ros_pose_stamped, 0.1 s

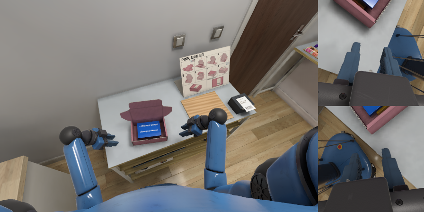R 404 -187 171, 16 52 -84, 89 -45 -10, 35. L 403 187 171, 15 -52 -84, -89 -44 11, 35. Base. Head -8 56. Camera 101 -10 887, 56 -8 -83, -14 -99 0
right_pose: {position: {x: 0.4038, y: -0.1873, z: 0.1708}, orientation: {x: -0.824, y: -0.492, z: -0.209, w: 0.188}}
right_gripper: {position: 0.0347}
left_pose: {position: {x: 0.4031, y: 0.1875, z: 0.1705}, orientation: {x: 0.823, y: -0.491, z: 0.209, w: 0.193}}
left_gripper: {position: 0.0346}
base: {forward: 0.0000, left: 0.0000, turn_left: 0.000}
head: {pan: -0.141, tilt: 0.970}

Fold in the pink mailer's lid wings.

right_pose: {position: {x: 0.4242, y: -0.1883, z: 0.1725}, orientation: {x: -0.809, y: -0.513, z: -0.210, w: 0.194}}
left_pose: {position: {x: 0.4235, y: 0.1878, z: 0.1722}, orientation: {x: 0.810, y: -0.509, z: 0.214, w: 0.198}}
base: {forward: 0.0001, left: -0.0001, turn_left: 0.000}
